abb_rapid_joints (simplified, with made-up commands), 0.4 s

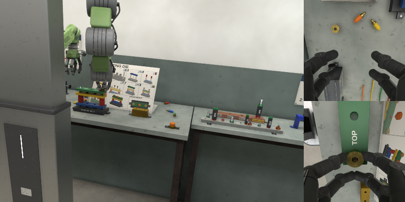R joints -21 -32 62 85 116 153 137, 379 -83 150, 0 0 -100, 100 0 0, 22, tips 18 -18 145, 18 20 146, -18 4 141, -18 -5 141. L joints 0 5 49 61 115 154 114, 546 202 186, 0 0 -100, -100 1 0, 56, tips 18 36 146, 18 -36 146, -18 -36 146, -18 35 146. Torso joints 791. Base. Camera -844 -605 499, 94 19 -30, 22 -97 7
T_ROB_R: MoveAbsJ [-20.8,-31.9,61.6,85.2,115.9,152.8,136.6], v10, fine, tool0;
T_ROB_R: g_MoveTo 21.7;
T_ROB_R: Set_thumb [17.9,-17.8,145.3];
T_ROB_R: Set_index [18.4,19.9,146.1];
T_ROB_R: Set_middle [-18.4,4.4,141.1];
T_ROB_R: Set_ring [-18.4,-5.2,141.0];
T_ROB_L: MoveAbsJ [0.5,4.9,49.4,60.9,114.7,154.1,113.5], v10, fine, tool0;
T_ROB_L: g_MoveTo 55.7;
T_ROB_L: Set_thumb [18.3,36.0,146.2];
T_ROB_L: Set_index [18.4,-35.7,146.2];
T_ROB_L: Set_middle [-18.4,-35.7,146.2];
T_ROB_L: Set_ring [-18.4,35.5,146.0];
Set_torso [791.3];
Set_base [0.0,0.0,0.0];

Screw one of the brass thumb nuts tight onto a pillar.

T_ROB_R: MoveAbsJ [-20.4,-32.3,61.8,85.4,115.5,153.0,136.8], v10, fine, tool0;
T_ROB_R: g_MoveTo 8.0;
T_ROB_R: Set_thumb [17.9,-12.8,143.3];
T_ROB_R: Set_index [17.9,10.9,143.6];
T_ROB_R: Set_middle [-18.4,0.0,138.6];
T_ROB_R: Set_ring [-18.4,-0.7,138.5];
T_ROB_L: MoveAbsJ [0.0,8.3,43.5,62.1,117.4,151.0,118.4], v60, fine, tool0;
T_ROB_L: g_MoveTo 46.7;
T_ROB_L: Set_thumb [18.3,31.0,146.2];
T_ROB_L: Set_index [18.4,-30.7,146.2];
T_ROB_L: Set_middle [-18.4,-30.6,146.2];
T_ROB_L: Set_ring [-18.4,31.5,146.0];
Set_base [0.1,0.0,0.0];
